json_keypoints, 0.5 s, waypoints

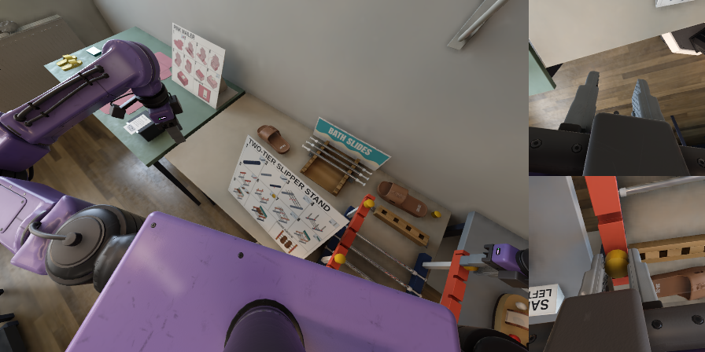R 284 -543 193, 0 0 -100, 35 94 0, 26. L 379 380 325, 0 0 -100, -76 -65 0, 40. Base. Head 17 63. Camera 110 18 750, 43 13 -89, 30 -96 0
{"right": {"points": [283.5, -542.8, 312.9, 275.7, -564.3, 192.9, 291.7, -521.5, 192.8]}, "left": {"points": [379.4, 380.3, 445.0, 356.6, 361.0, 325.0, 402.3, 399.6, 325.0]}, "base": [0.0, 0.0, 0.000], "head": [0.300, 1.100]}

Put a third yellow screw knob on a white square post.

{"right": {"points": [283.3, -542.5, 310.6, 273.5, -571.3, 190.7, 294.3, -514.3, 190.6]}, "left": {"points": [380.6, 378.8, 445.0, 356.8, 360.4, 325.0, 402.5, 399.1, 324.9]}, "head": [0.297, 1.099]}
